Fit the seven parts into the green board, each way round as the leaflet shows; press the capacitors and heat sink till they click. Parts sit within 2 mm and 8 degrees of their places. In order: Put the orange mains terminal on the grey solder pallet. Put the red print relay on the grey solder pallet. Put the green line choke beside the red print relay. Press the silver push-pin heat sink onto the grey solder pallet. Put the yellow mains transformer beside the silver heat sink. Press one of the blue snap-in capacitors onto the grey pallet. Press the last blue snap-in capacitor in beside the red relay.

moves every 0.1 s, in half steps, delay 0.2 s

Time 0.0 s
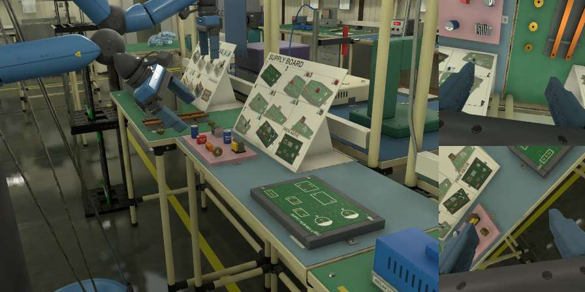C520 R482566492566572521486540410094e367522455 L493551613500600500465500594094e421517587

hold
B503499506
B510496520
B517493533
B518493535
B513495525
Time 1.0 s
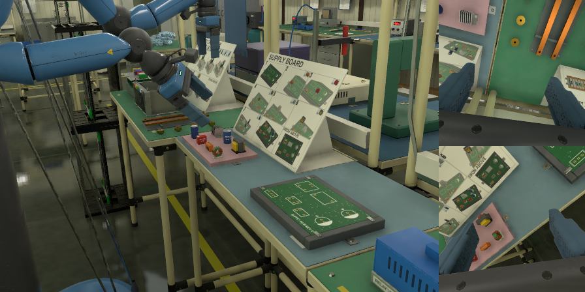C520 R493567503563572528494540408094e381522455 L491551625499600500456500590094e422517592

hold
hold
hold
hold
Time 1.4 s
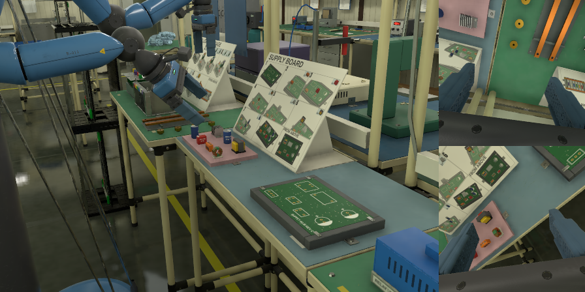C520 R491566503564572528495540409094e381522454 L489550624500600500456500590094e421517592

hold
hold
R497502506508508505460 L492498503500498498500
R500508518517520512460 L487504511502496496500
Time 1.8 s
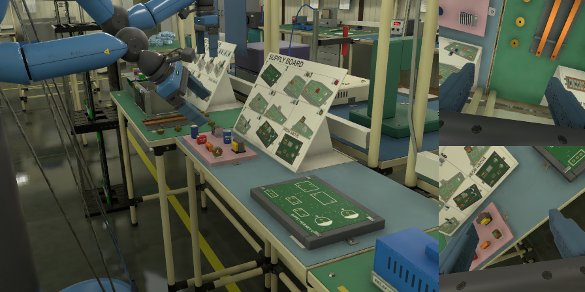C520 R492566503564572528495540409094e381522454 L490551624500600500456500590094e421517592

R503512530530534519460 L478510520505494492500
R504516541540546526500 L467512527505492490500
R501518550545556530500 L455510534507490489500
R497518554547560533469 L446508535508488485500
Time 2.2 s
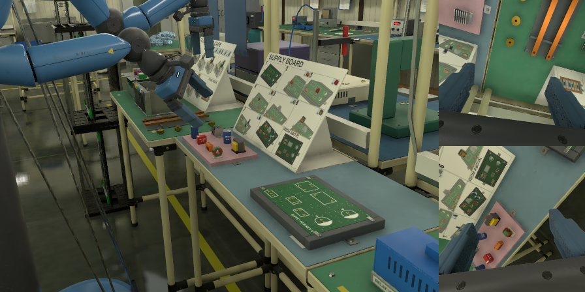C520 R492569509560575528467555424083e387525452 L485552628505600503452500588094e415520591

R495516556547564533500 L443504533508486485500
R495512556545568530500 L441502530510486485500
R492510558545570529500 L441500526511486487500
R490510557545568529500 L442498522511486487500
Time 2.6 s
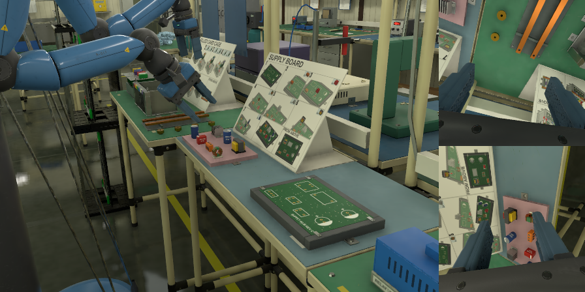C520 R491572520556578527430562464054e396528452 L474553635515599509444501583094e406525590

R488506557544566526500 L440492520511486487500
R487504555540566524500 L436488518509486487500
R485500553538564522500 L436486514511488487500
R483498551538562520500 L437484512511488487500
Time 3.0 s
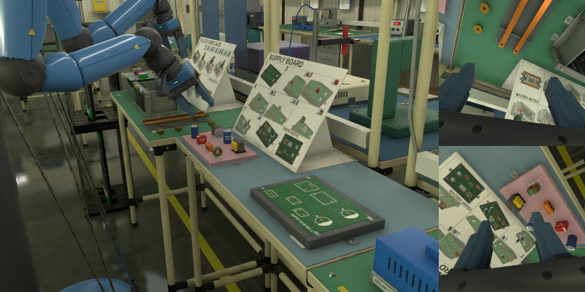C520 R489574532553581525416548524052e406531455 L461552640523595519436500577094e393530584

R481498548536560518500 L435478508511486489500
R481496548535556515500 L435474506513486489500
R480496544533552513500 L443476503511488489500
R480494540531548513500 L452478499509490491500
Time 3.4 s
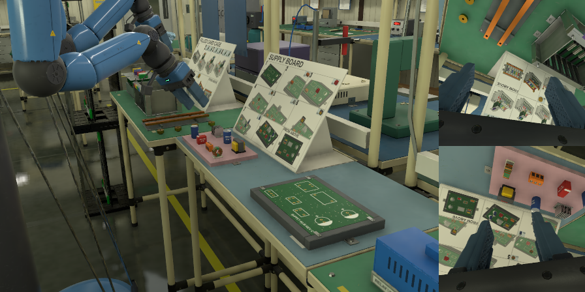C520 R485574543553581523433524571052e414533460 L447548642530591530429501570094e381533576

R483494531523538510500 L466482499507492495500
R490496521518526506500 L480488500504496496500
R495500510510514503500 L492496499502498498500
R498500504 L498500500
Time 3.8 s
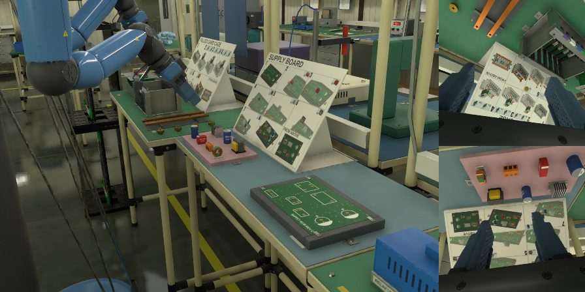C520 R481573552554581522461501592052e418534465 L437543642533586538424501565094e373534568

L500500500
hold
hold
R500508500e500510500 L500508500e500510500
R500524500e500524500 L500524500e500524500
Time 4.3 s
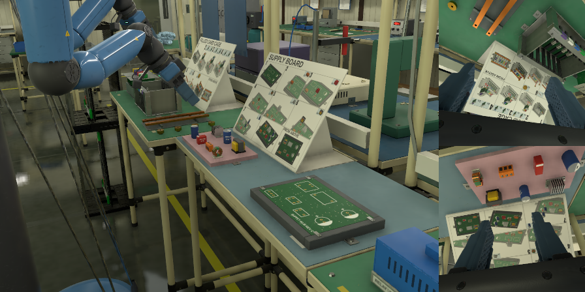C520 R481573552554581522463500593052e419534466 L437543642533586538424501565094e372534568

R500538500e500536500 L500540500e498536498
R500548500e500540500 L500550500e496540496
R500552500e500542498 L500550500e496542496
R500546498e500542500 L500544500e498542498
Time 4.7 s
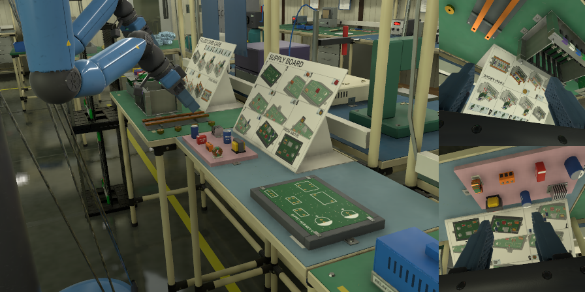C520 R481581552554581522463500593052e419540466 L437551642533586538424501565094e372541567

R500540500e500542500 L500540500e500542500
R500538500e500542500 L500538500e500542500
R500538500e500542500 L500538500e500542502
R500530500e500542500 L500530500e504542504
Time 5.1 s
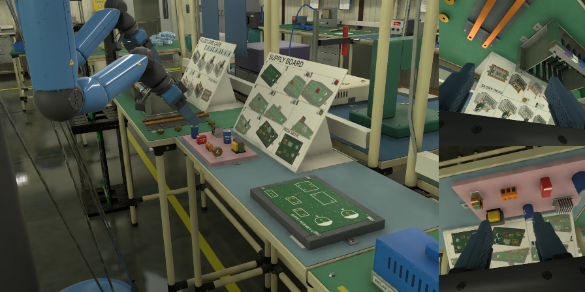C520 R481590552554581522463500593052e418547466 L437560642533586538424501565094e372548567

R500518500e500532502 L500518500e505532507
hold
hold
hold
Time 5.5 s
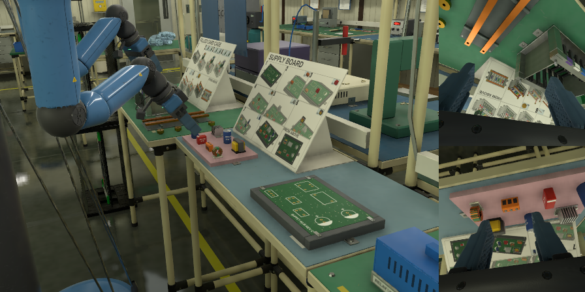C520 R481595552554581522463500593052e419556466 L437565642533586538424501565094e373556568

L498500498
hold
R510512503
R524532506
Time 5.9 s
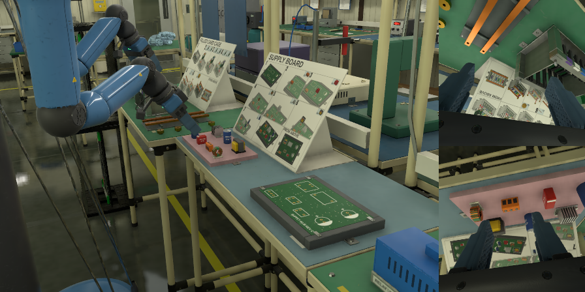C520 R481595552554581522463500593052e419556466 L436565642533586538424501565094e373556568

R537550510
R543560512
R537552512
R525534508
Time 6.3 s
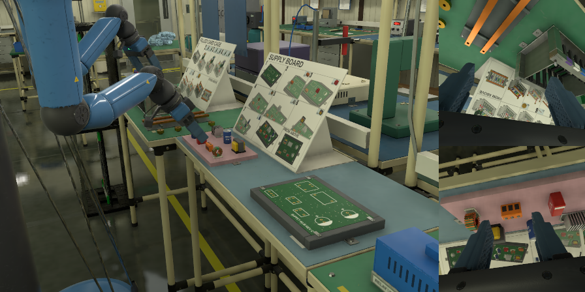C520 R488605554554581522462500593052e420556470 L436565642533586538424501565094e373556568

R514518505 L500500500
hold
hold
R500498500500500498460
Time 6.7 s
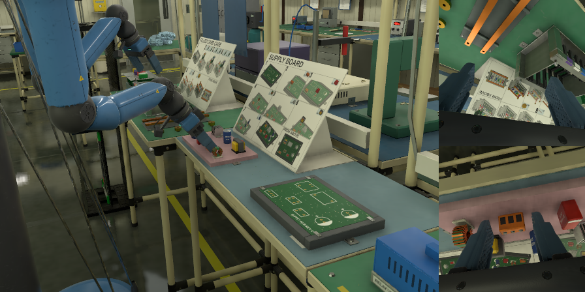C520 R492610556554581522462500593052e422556473 L437565642533586538424501565094e373556568

R500500500500500500460
R500500500500500500460
hold
R500500500500500500460
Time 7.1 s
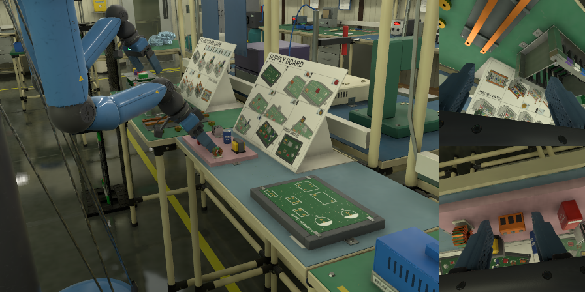C520 R492610556554581522462500593052e422556473 L437565642533586538424501565094e373556568

R498500498500500500464
hold
R500500500
hold
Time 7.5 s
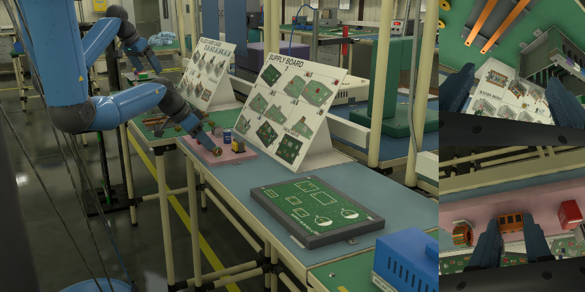C520 R492610556555581522462500593031e421556473 L437565642533586538424501565094e373556568

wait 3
R500494500
R500482498
R503458490
R510440477
R527438444
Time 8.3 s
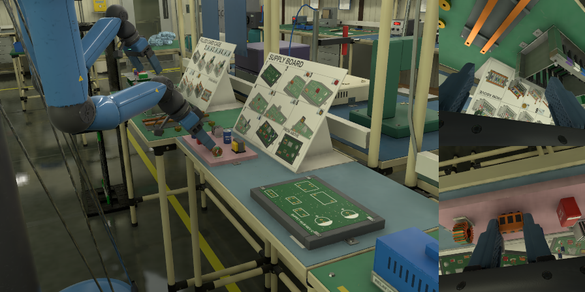C520 R492607555555581522462500593031e421556472 L437565642533586538424501565094e373556568

R543448412
R549468390
R552486382
R554496383
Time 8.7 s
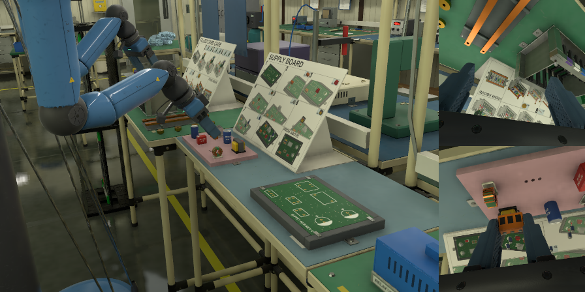C520 R497596544554581522462500593031e417556467 L437565642533586538424501565094e373556568

R555498385
R555500385
R554502383498500500500
R554502383
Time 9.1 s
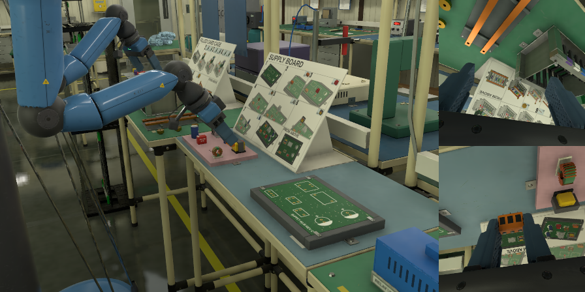C520 R511594515554581523462499592031e408555466 L437565642533586538424501565094e373556568

R556504383
R554510383
R551516390
R540530417
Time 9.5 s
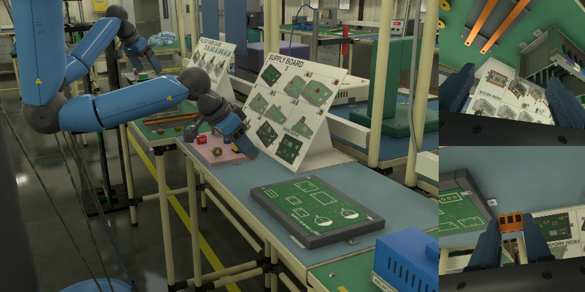C520 R522594490554581523461500592031e412556472 L437565642533586538424501565094e373556568

R525542448
R510538477
R503524494
hold
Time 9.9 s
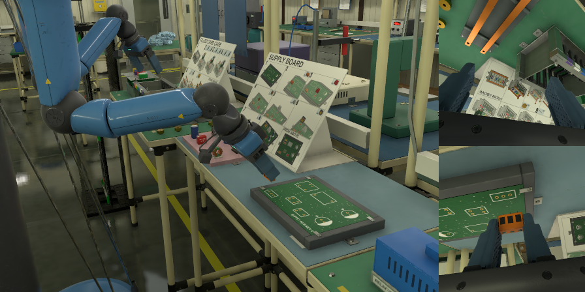C520 R529600475554581523462500592031e418556473 L437565642533586538424501565094e373556568

R500502500
hold
hold
R500506500
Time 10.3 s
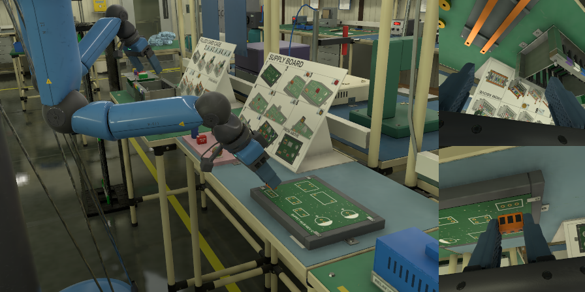C520 R530603474554581522462500592031e419556472 L437565642533586538424501565094e373556568

R500510502500502500500
R500510502
R500508500
R500508500
R500510500
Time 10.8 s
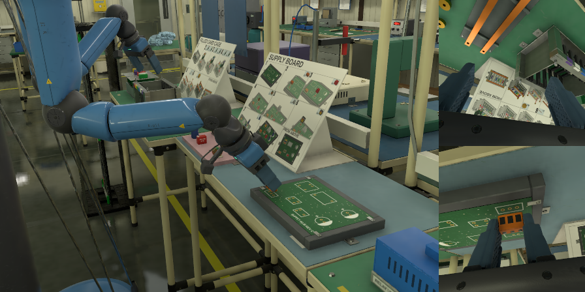C520 R530605474554581522463500593031e419556472 L437565642533586538424501565094e373556568

R500510500
R500508500
R500504500
hold
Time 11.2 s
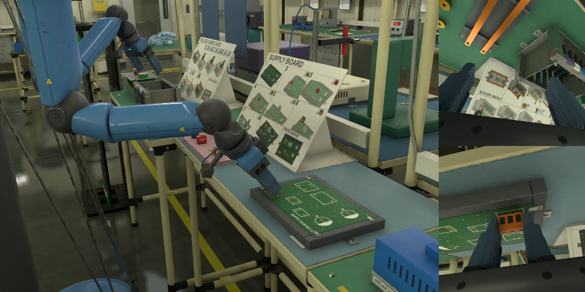C520 R530607474554581522463500593031e419556472 L437565642533586538424501565094e373556568

hold
R498502500500500500510
hold
hold
hold
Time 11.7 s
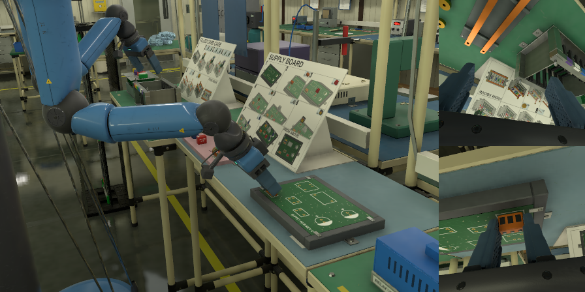C520 R530608474555581522463500593031e419556473 L437565642533586538424501565094e373556568

R500502500
hold
R498490500
R494472497
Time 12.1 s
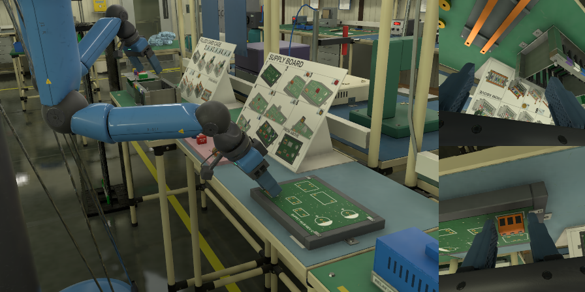C520 R530608474555581522463500593041e419556473 L437565642533586538424501565094e373556568

R482456516500492500505
R467442553500478500500
R453448588500462500500
R449470614502446498500
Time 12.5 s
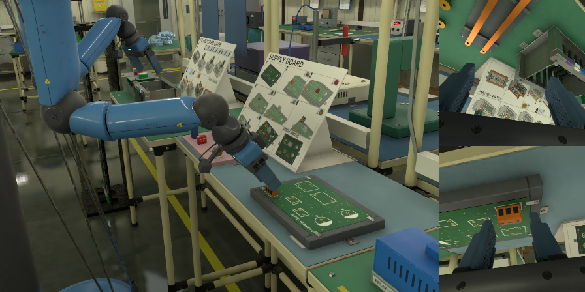C520 R527601477554581524459500591046e415556473 L437565642533586538424501565094e373556568

R447486628502434498500
R447496630502432500500
R447500630502432500500
R445500629502432500500
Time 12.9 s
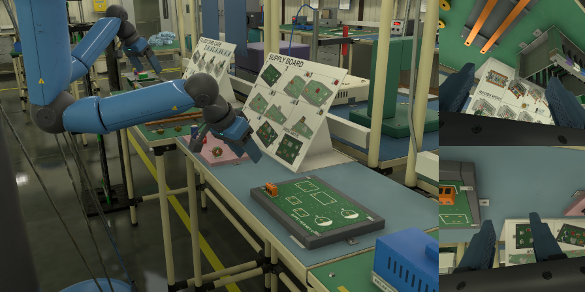C520 R516595502540581544425501567046e413556472 L436565642533586538424501565094e373556568

R444500627504432500500
R442498625504432500500
R442500625502430500500
R444504623502430500500
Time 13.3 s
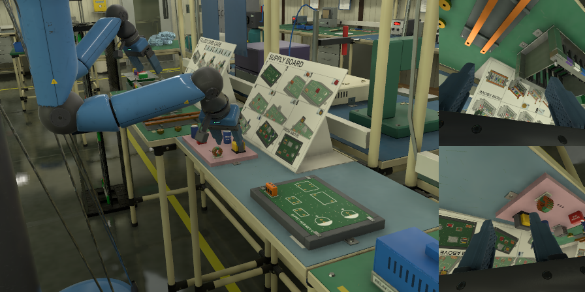C520 R505595526517580557404501528046e418556471 L437565642533586538424501565094e373556568

R446510619504438502500
R451518612504448502500
R461522587502462500500
R475522554502480500500
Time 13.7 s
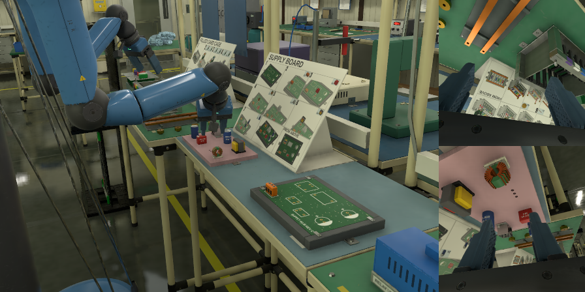C520 R493596552487579560402500479046e431555478 L437565642533586538424501565094e373556568

R487518527
hold
R500500502
hold
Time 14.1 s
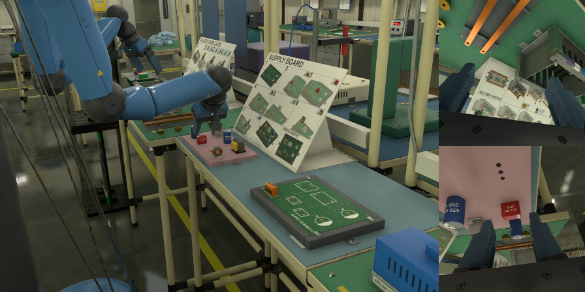C520 R487601566477579557408500462046e437554484 L437565642533586538424501565094e373556568

hold
R497512510
R494524520500502500500
R492532525
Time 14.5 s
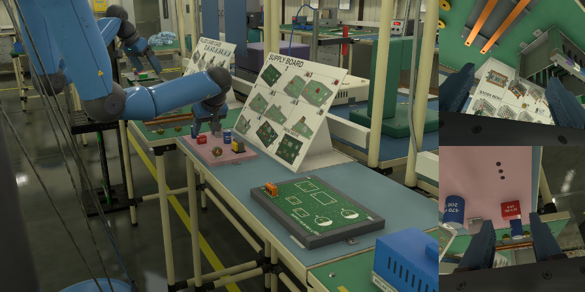C520 R487601566477579557407500462046e437554484 L437565642533586538424501565094e373556568

R489534527
R492526521
R495516512
R498506504
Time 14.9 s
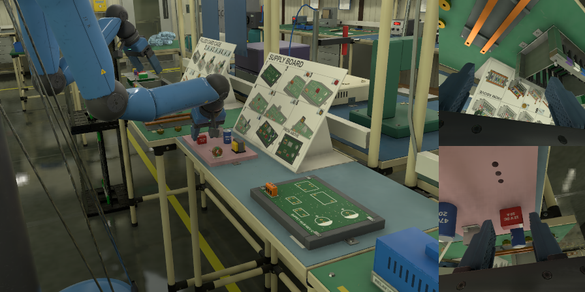C520 R485608572477579557407500463046e438554486 L437565642533586538424501565094e373556568

hold
hold
R500500500500500500460
R500500500500500500460
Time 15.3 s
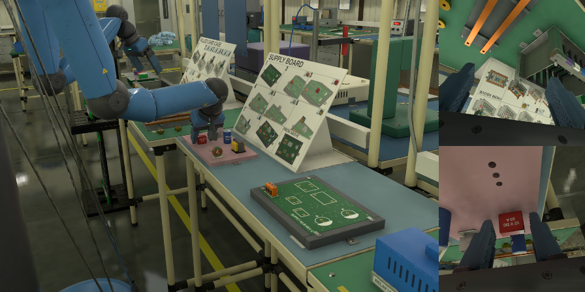C520 R484610573477579557407500463046e438553487 L437565642533586538424501565094e373556568

R500500500500500500460
R500500500500500500460
hold
hold
hold
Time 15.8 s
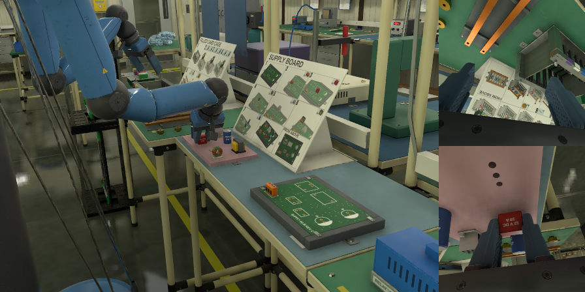C520 R484610573477579557407500463029e438553487 L437565642533586538424501565094e373556568

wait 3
R500492500
R502482498
R505464488500502500500
R511450473500506500500
R528452440500518500500
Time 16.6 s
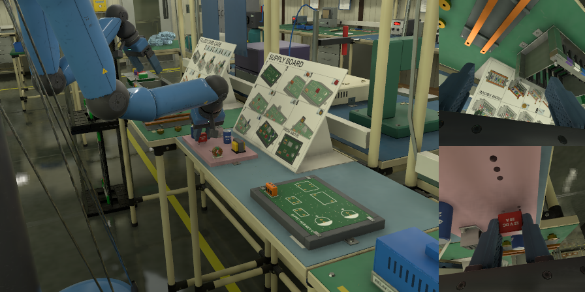C520 R485607572477579557407500463029e438553487 L437565642533586538424501565094e373556568

R545464408500532500500
R555478391500540500500
R557490387500544500500
R557498387500548500500
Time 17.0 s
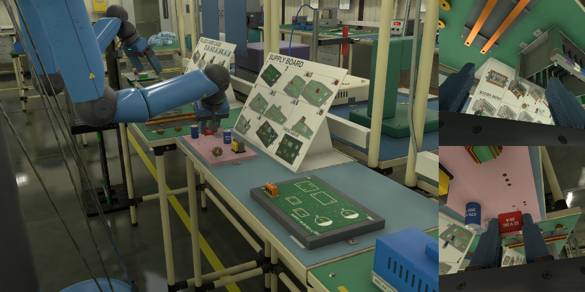C520 R492598557488579561402501480029e433555480 L437565642533586538424501565094e373556568

R557502385498548500500
R558502383498548500500
R558502383500548500500
R558502383500548500500
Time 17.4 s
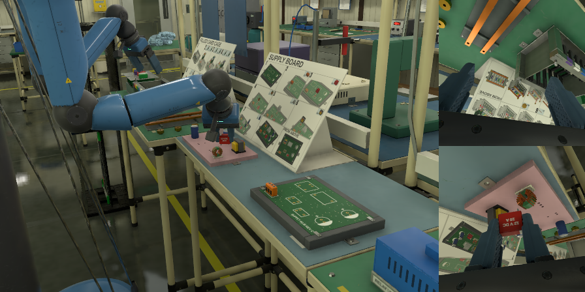C520 R505597532509579561401500515029e424556473 L437565642533586538424501565094e373556568

R558502381498548500500
R560502381498548500500
R558502381498548500500
R558502381498548500500
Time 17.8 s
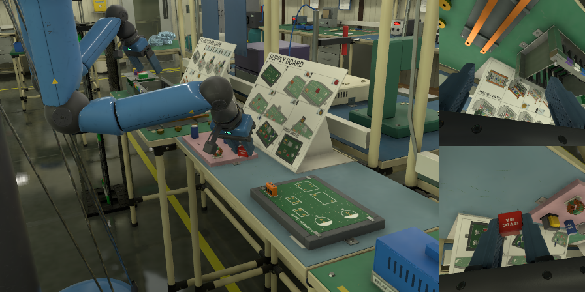C520 R519597503532579553415500552029e420556472 L437565642533586538424501565094e373556568

R558500379498550500500
R556500377500550500500
R554502377500548500500
R554506381498542500500
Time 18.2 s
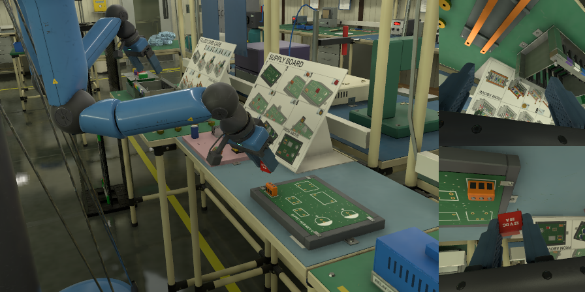C520 R530597481547579540436500576029e423556472 L437565642533586538424501565094e373556568

R551510388498534500500
R539520413498522500500
R523530444498512500500
R511528473
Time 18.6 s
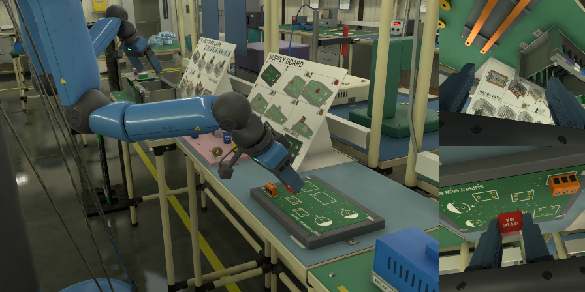C520 R542599454556579525460500592029e434555468 L437565642533586538424501565094e373556568

R505518492
R500510500
hold
hold
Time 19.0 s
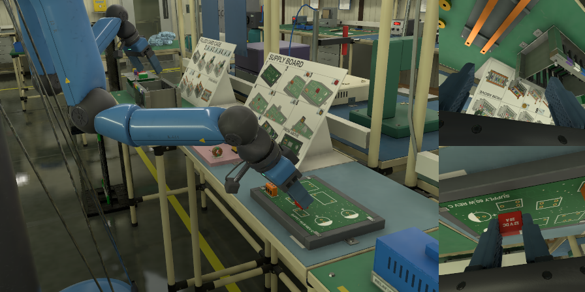C520 R543604451557579523462500593029e435555467 L437565642533586538424501565094e373556568

hold
R500504500
R500510500
R500512500500498500500
R500510500
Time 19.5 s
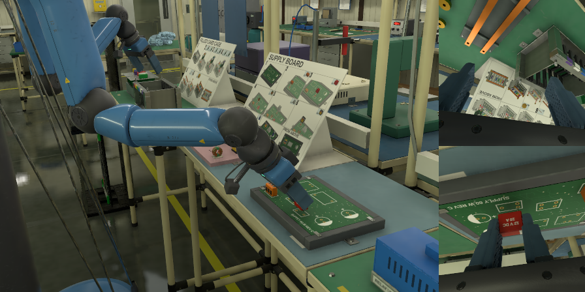C520 R543605451557579523462500593029e435555467 L437565642533586538424501565094e373556568

R500508500
R500508500
hold
hold
